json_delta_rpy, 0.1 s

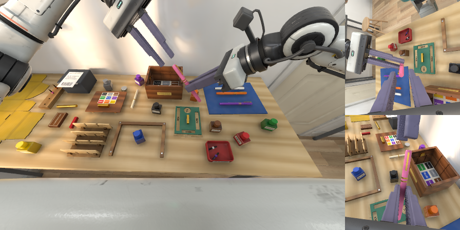R 444 -62 181, 31 63 -71, 89 -46 -2, 12. L 478 22 261, -30 -64 -71, -9 76 -65, 29. Base. Head 0 56. Camera 141 0 452, 56 0 -83, 0 -100 0

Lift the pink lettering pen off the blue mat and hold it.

{"right": {"grip": 0.00}}
